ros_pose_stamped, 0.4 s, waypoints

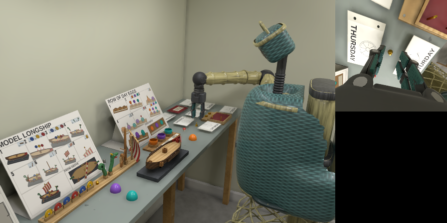R 525 -397 72, 0 0 -100, -100 3 0, 40. Base. Camera -34 1442 756, 36 -87 -33, -92 -39 2
pose: {position: {x: 0.5248, y: -0.3966, z: 0.0722}, orientation: {x: -0.695, y: 0.719, z: 0.002, w: 0.000}}
gripper: {position: 0.0399}
base: {forward: 0.0000, left: 0.0000, turn_left: 0.000}

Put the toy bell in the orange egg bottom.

pose: {position: {x: 0.5256, y: -0.4049, z: 0.0359}, orientation: {x: -0.695, y: 0.719, z: 0.002, w: 0.000}}
gripper: {position: 0.0179}
base: {forward: 0.0001, left: 0.0000, turn_left: 0.000}
